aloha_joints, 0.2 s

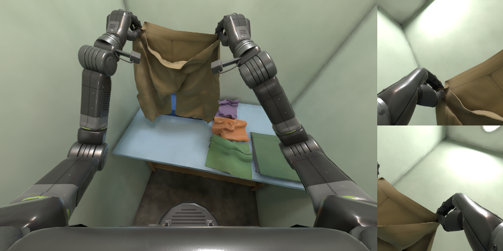R joints 55 27 -33 113 0 -48 44, 598 -105 531, 90 24 -37, 36 9 93, 0, tips 11 50 120, 21 52 124, 4 57 127, -12 50 122, -28 51 109. L joints 50 20 -13 100 20 -39 12, 654 191 531, 90 -22 -38, -36 9 -93, 0, tips 15 -46 121, 19 -60 126, 4 -57 125, -12 -51 122, -28 -54 110. Torso joints 379. Base. Head 0 50. Camera 71 0 667, 64 0 -77, 0 -100 0
[0.876, 0.354, -0.224, 1.752, 0.353, -0.680, 0.207, 0.00, 0.015, -0.046, 0.121, 0.019, -0.060, 0.126, 0.004, -0.057, 0.125, -0.012, -0.051, 0.122, -0.028, -0.054, 0.110, 0.953, 0.466, -0.577, 1.971, 0.002, -0.843, 0.762, 0.00, 0.011, 0.050, 0.120, 0.021, 0.052, 0.124, 0.004, 0.057, 0.127, -0.012, 0.050, 0.122, -0.028, 0.051, 0.109, 0.379, 0.000, 0.000, 0.000, 0.002, 0.873]

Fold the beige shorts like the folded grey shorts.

[0.876, 0.355, -0.222, 1.751, 0.350, -0.677, 0.205, 0.00, 0.019, -0.070, 0.108, 0.020, -0.038, 0.117, 0.004, -0.048, 0.121, -0.012, -0.051, 0.122, -0.028, -0.054, 0.110, 0.952, 0.470, -0.573, 1.971, 0.004, -0.840, 0.762, 0.00, 0.019, 0.071, 0.109, 0.019, 0.037, 0.117, 0.005, 0.046, 0.120, -0.012, 0.050, 0.122, -0.028, 0.051, 0.109, 0.379, 0.000, 0.000, 0.000, 0.004, 0.873]
